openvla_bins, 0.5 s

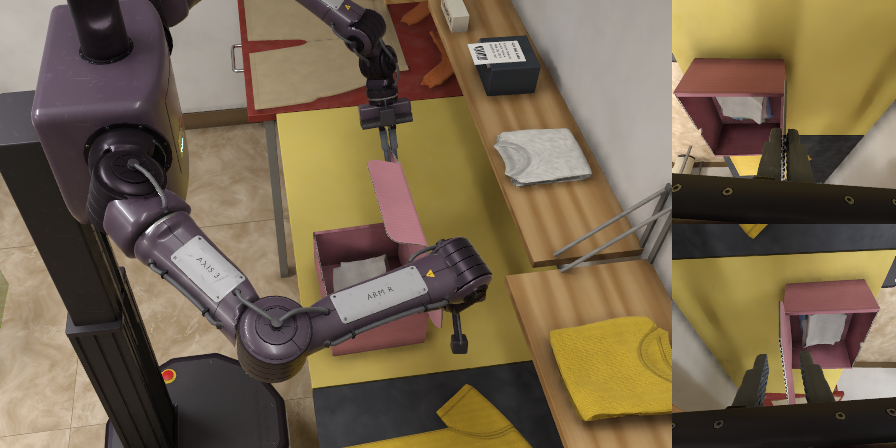R 189 133 1325, 1 18 98, -98 18 -2, 32. L 122 -151 1641, 16 93 33, 99 -17 2, 5. Base. Camera 1397, -1 -66 -75

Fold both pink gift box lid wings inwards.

129 129 129 127 125 133 73 128 128 128 128 128 128 17 128 128 128
